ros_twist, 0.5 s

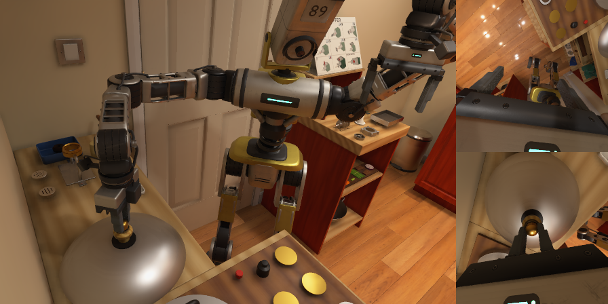R 537 -325 122, 0 0 -100, -100 0 0, 23. L 334 226 430, 0 0 -100, 0 -100 0, 110. Base. Camera 1012 -55 656, -84 -8 -53, -16 98 10

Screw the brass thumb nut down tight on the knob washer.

right_twist: {linear: {x: 0.000, y: 0.000, z: 0.000}, angular: {x: 0.01, y: 0.00, z: -2.24}}
right_gripper: {position: 0.000}
left_twist: {linear: {x: 0.000, y: 0.000, z: 0.000}, angular: {x: 0.00, y: 0.00, z: 0.00}}
left_gripper: {position: 0.110}
cmd_vel: {linear: {x: 0.000, y: 0.000}, angular: {z: 0.000}}
